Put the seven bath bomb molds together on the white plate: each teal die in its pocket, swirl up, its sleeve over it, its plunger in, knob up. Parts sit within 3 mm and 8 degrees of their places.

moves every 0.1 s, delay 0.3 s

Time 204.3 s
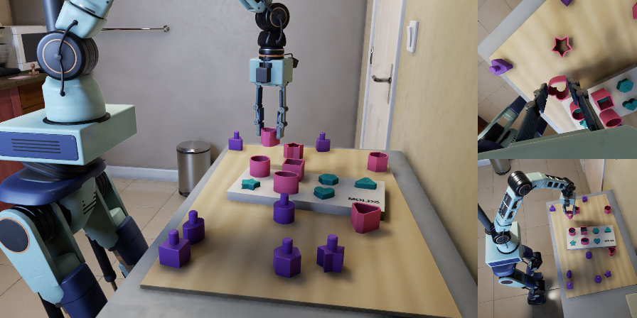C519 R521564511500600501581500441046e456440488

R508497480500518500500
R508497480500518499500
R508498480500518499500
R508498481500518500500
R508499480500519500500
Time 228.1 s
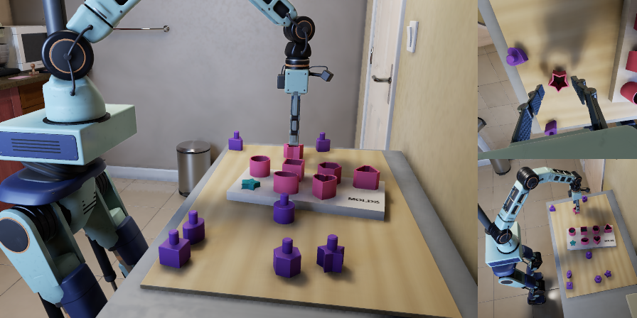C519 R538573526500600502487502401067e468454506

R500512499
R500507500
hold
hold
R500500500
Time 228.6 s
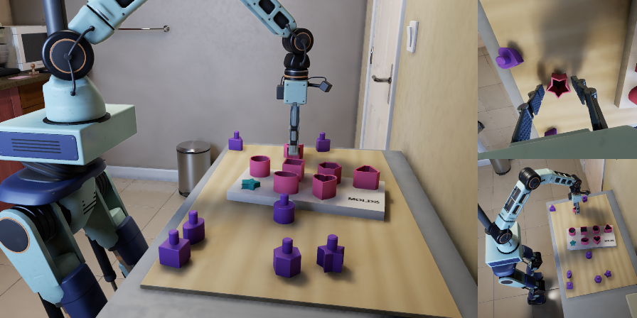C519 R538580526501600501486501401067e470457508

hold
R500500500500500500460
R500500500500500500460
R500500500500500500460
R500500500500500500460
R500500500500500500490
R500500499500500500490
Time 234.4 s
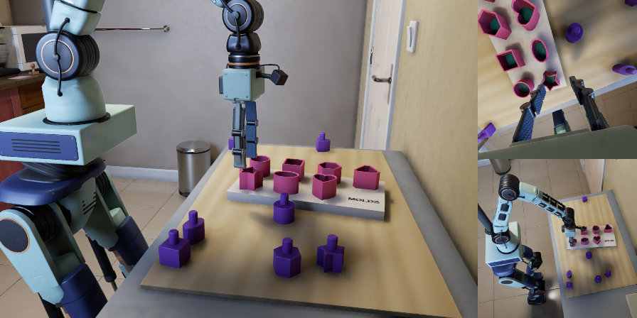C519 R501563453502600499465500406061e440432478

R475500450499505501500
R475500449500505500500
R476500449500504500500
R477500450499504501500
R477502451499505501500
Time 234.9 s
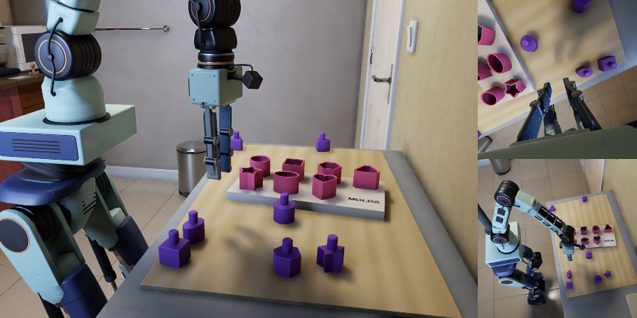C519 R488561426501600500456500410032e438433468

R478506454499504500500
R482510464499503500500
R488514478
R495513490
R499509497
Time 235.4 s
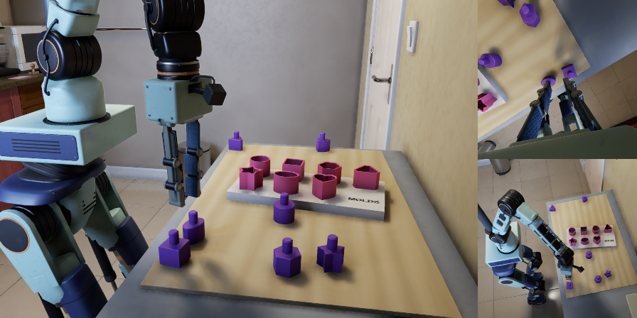C519 R475563400501600500449500414032e440437456

R500505500
R500503501
hold
hold
R501506500
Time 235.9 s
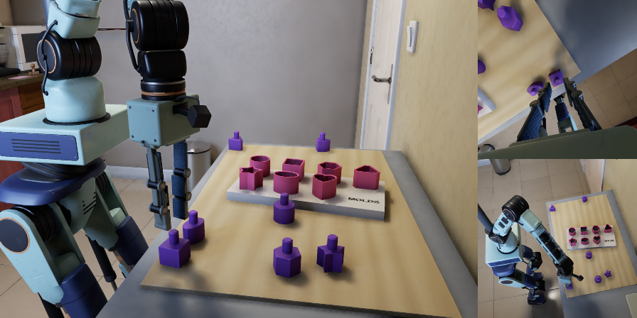C519 R473568395501600499449500414032e442439453

R501512500501500500500
R501516500
R500516499
R499512500
R500506500
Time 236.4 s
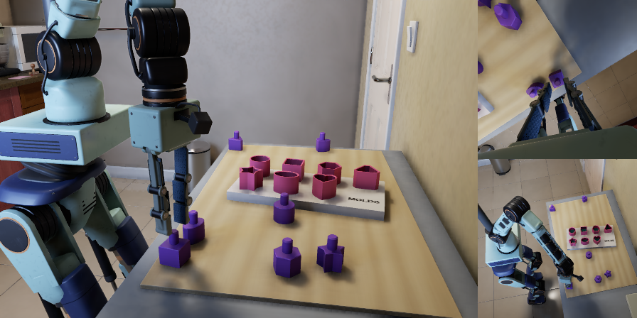C519 R473571396501600500449500414032e444441451

R500503500
hold
R500500500
hold
R500499500500500500468
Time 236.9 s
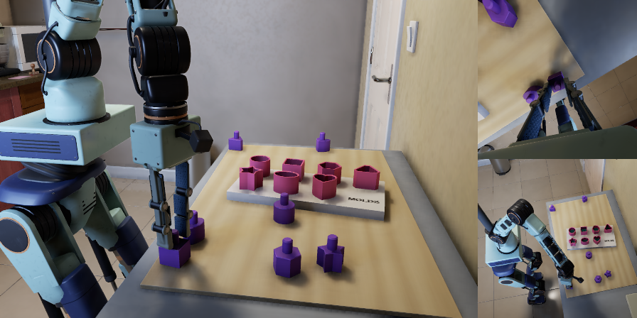C519 R473576395501600500449501414032e445443449

hold
R500500500
hold
hold
hold
R500499500
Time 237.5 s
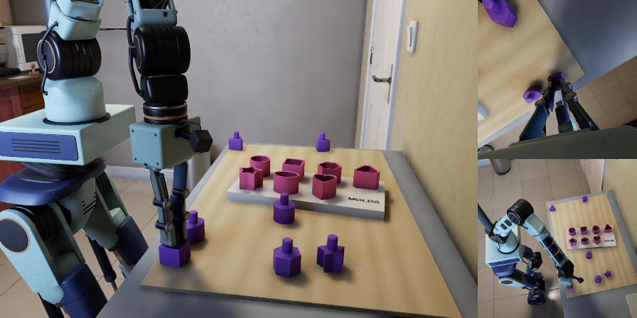C519 R473576395501600500449501414015e445443449

R500494500
R501486501
R503475504
R507466509
R513462518
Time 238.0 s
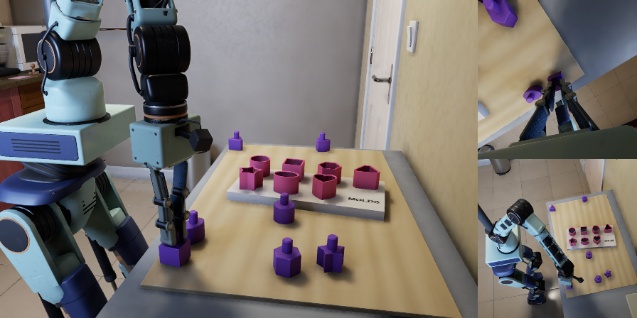C519 R473575395501600500449501414014e445442450

R519465527500499501500
R525471534
R528478538501499500500
R529485539
R530489541501499500500
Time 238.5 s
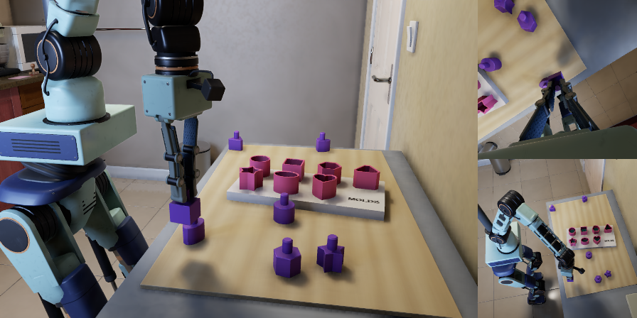C519 R480556405500600500449500414014e438434463

R531493542
R531496542500499499500
R530498541
R531499542501499500500
R531500542501499500500
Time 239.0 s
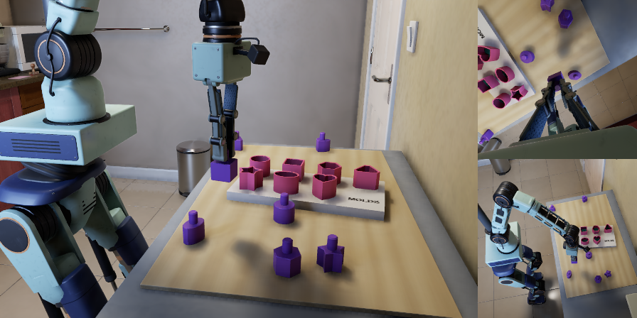C519 R495550425500600500451500413014e438432471

R531501543
R531500543500499499500
R531500543
R531502542501499500500e518508516
R530504542501498500500
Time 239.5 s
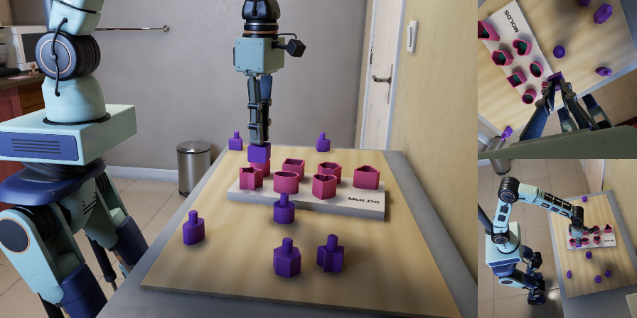C519 R513549450500600500452500412014e444434479

R528510538
R523515531
R514516518
R506515508
R502511503
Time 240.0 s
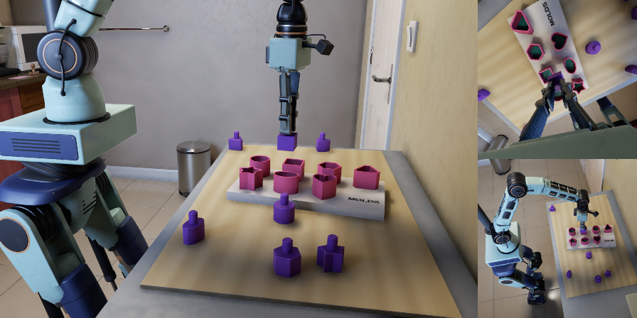C519 R529552472499600501454500411014e455440486

R500506500
R499503499
hold
hold
R500500500
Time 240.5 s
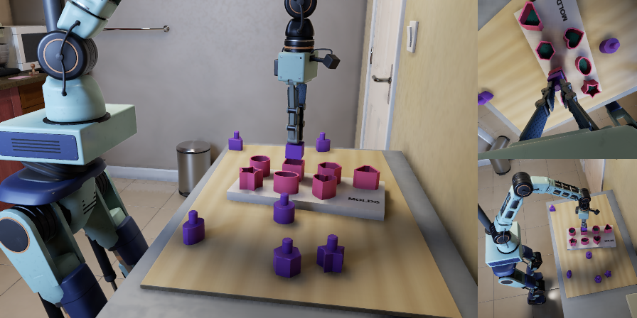C519 R532558476500600501454501411014e458442487

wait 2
R500502500499500499500
R499504500
R499505500
R500505500
R500505500
R500506500
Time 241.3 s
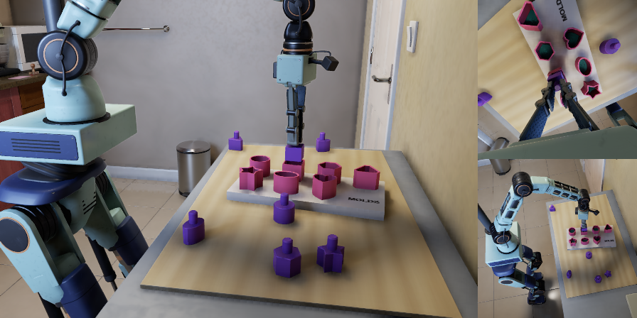C519 R532559476501600500454501411014e458442487

R500508500
R500510500
R500511500
R500511500
R500508500
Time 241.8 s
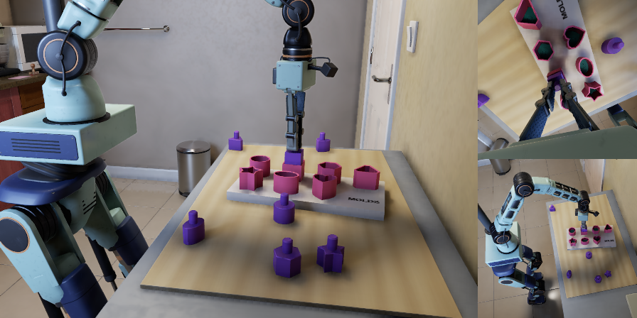C519 R532563476501600500454501411014e460444487

R500505500
hold
R499501500
hold
hold
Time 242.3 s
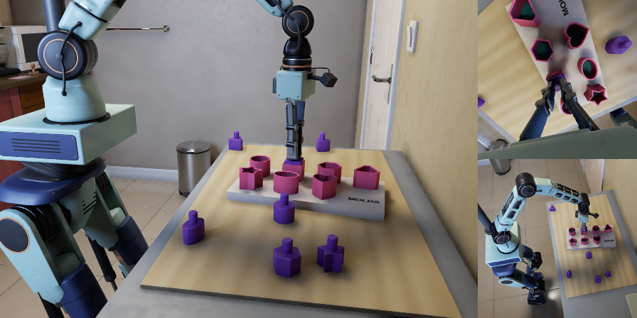C519 R532568476501600500454501411014e462445487

R500501500499500500512
hold
R500500500500500500500
hold
R500496500
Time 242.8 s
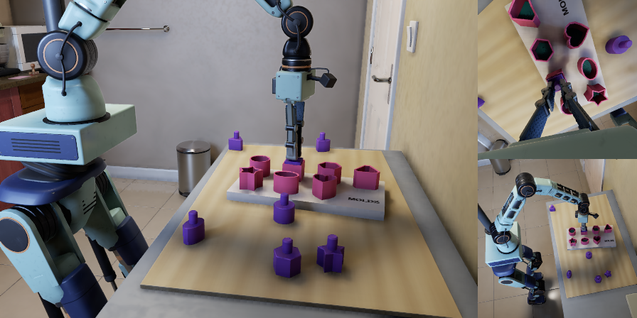C519 R532568476501600500454500411021e462445487

R500491500
R501484501
R502479502
R505480511500499500500
R511484524500498500500
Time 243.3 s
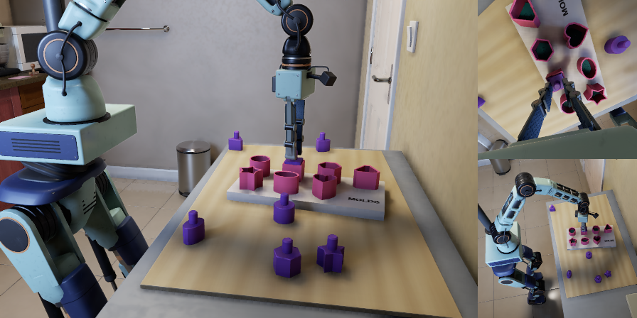C519 R532565476501600500454501411026e460444487

R516490536500497501500
R519495543500496501500
R521498545500495500505
R521500547500495500500
R521500547501495500500
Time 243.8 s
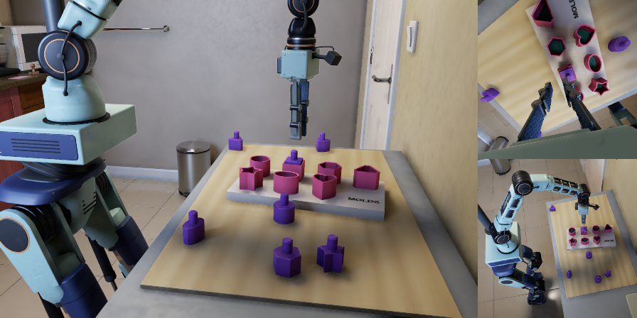C519 R537557488501600500457500410026e461445493

R521500548501495499500
R521500547501495499500
R521501548500496500500
R521503546500496500500
R521506547501495499500
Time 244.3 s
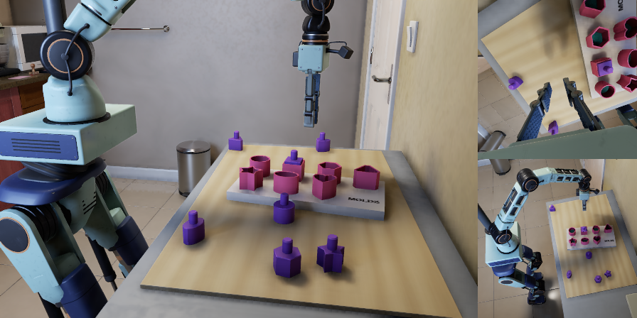C519 R548556513501600501466501406031e469454503

R519510544501495499500
R516517538501496500500
R512520526500497500500
R506519512
R502514504
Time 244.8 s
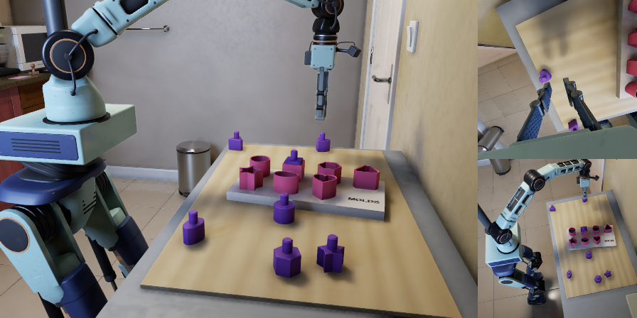C519 R559559538500600501474501404031e479472513

R501508501501500499500
R500504500
hold
R500500500
hold
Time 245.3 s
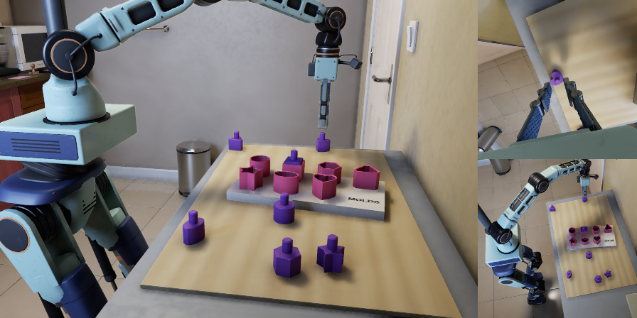C519 R562567543500600501475501403031e481477515

hold
R500506500
R500512500
R500517500
R500517500
R500512500
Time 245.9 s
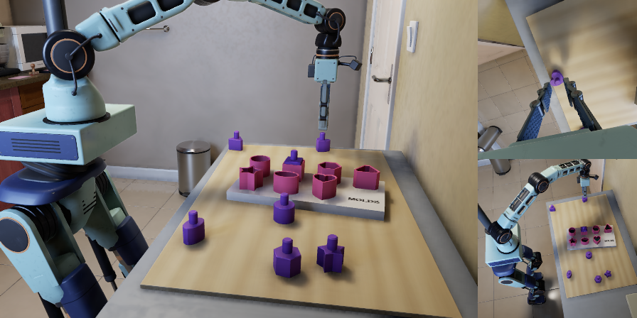C519 R562569543500600501475501403031e481478515

R500506500
R500502500
hold
hold
hold
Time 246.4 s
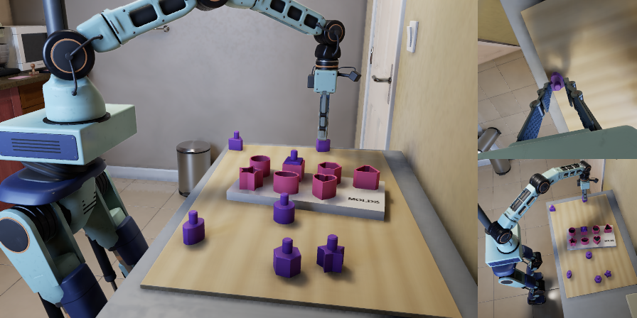C519 R562575543500600501475501403031e482480515

R500500500500500500468
hold
hold
hold
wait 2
R500496500
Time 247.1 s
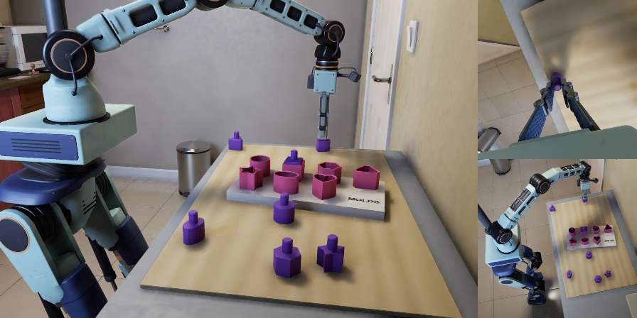C519 R562575543500600501475501403015e482480515

R500490499
R499479496500499500500
R498468490500498500500
R496463480500496500500
R495465467500495500500
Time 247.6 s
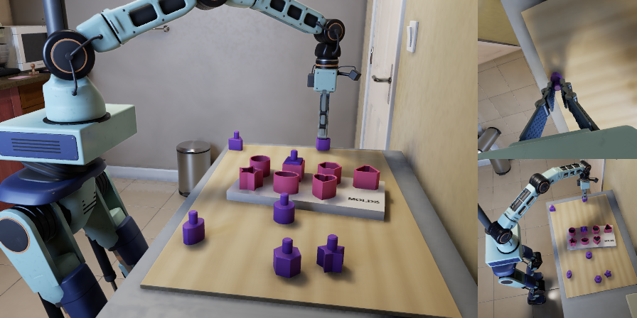C519 R562573543500600501476501403014e481477515

R493471457500494501500
R491477451500494501500
R491485450500494501500
R491490449500494501500
R491494447499494501500
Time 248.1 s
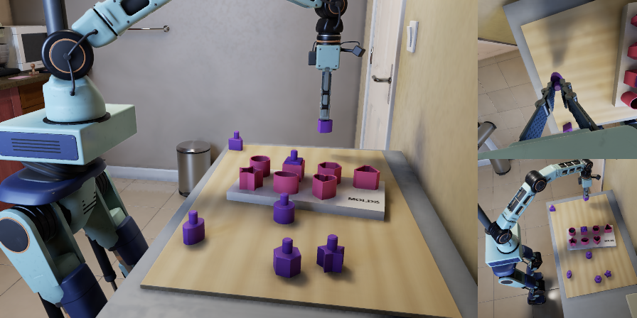C519 R559555527501600502484502401014e475462504

R490496446499494500500
R490498447500494500500
R490499446500494500500
R491500446499494500500
R491500448499494500500
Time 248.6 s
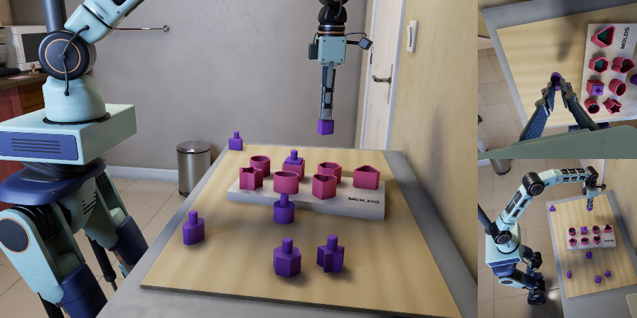C519 R553551498500600501496501400014e470453490

R491500448499494501500
R490500446500494501500
R491503449500494500500
R492507452499495500500e499502483
R493511463499496500500e501504488
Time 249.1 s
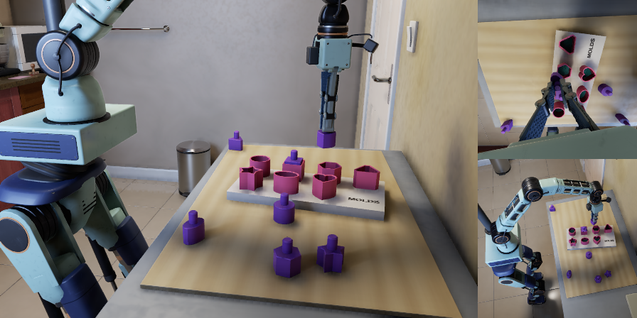C519 R548551469500600501507501400014e467450477

R496514478
R498512490
R499508497
R500505500
hold
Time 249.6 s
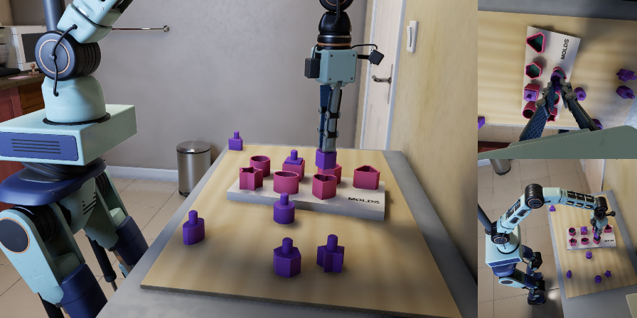C519 R545556450500600501514501401014e467452471

hold
R500500500
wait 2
R500502500500499500500
R501504500
R501505500
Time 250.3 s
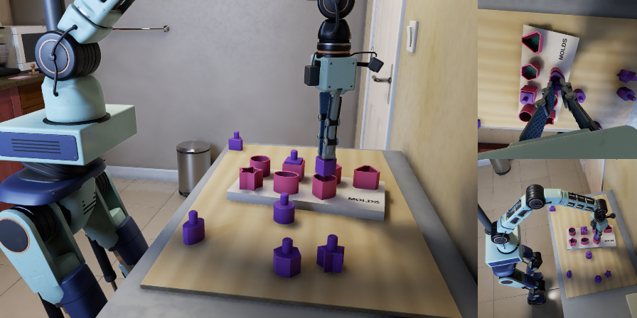C519 R545558449500600501514501401014e468452471

R500505500
R500505501
R500506501
R500508500
R500511500
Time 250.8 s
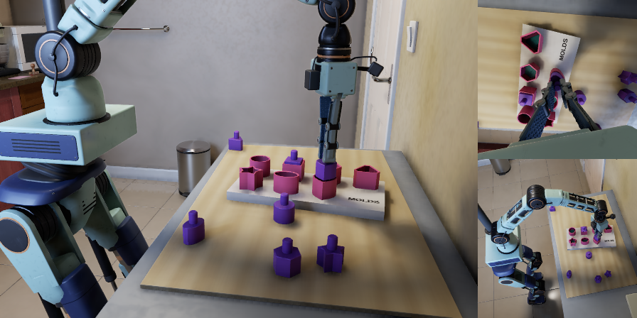C519 R545561450500600501515501401014e469453470

R500512500
R500511500
R500507500
R500505500
hold
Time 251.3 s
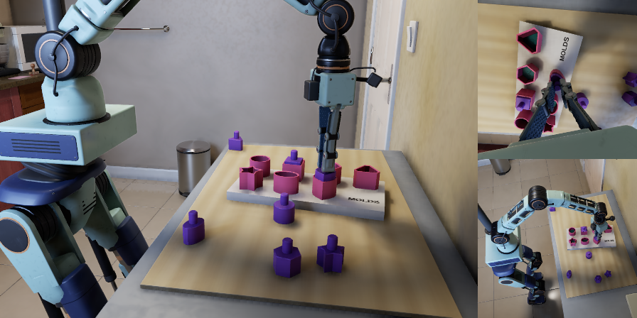C519 R545566450500600501515501401014e470455470

hold
hold
hold
R500501500500500500511
hold
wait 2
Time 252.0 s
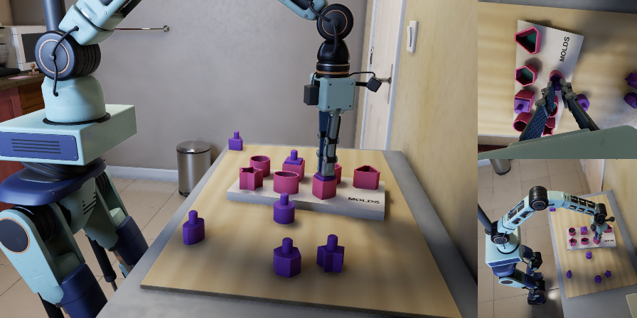C519 R545567450500600501515501401015e471456470

R500496500
R500491500
R500484499
R500478498
R499478490500501500500
